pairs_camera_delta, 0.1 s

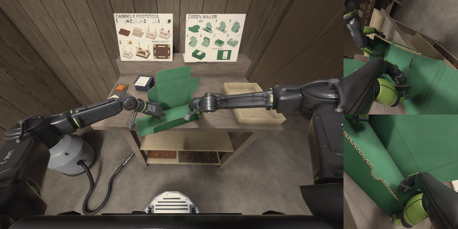R 144 -12 687, 28 49 83, -48 -68 56, 55, tips 15 12 125, 24 82 125, 6 83 126, -10 40 66, -21 39 60. L -85 14 684, 2 27 96, -100 -3 2, 16, tips 15 -31 125, 24 -62 125, 6 -62 125, -9 -40 65, -22 -39 60. Base. Head 0 49. Camera 1409, 0 -66 -75

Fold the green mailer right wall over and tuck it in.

R: position x=-2 y=-1 z=-2 rotation rx=-0.4 ry=-0.2 rz=+0.1 grip=-2 thumb thumb_x=+0 thumb_y=+2 thumb_z=+0 index index_x=+0 index_y=+0 index_z=+0 middle middle_x=+1 middle_y=-1 middle_z=-1 ring ring_x=+0 ring_y=-1 ring_z=+0 little little_x=+0 little_y=+0 little_z=-1 | L: position x=-1 y=+3 z=+4 rotation rx=-0.6 ry=-0.2 rz=+0.1 grip=+1 thumb thumb_x=+0 thumb_y=+0 thumb_z=+0 index index_x=+0 index_y=-1 index_z=+0 middle middle_x=+0 middle_y=+0 middle_z=+0 ring ring_x=-1 ring_y=+0 ring_z=+3 little little_x=+0 little_y=+0 little_z=-1 | base forward=+0 left=+0 turn_left=+0.0 | head pan=+0.1 tilt=-0.1
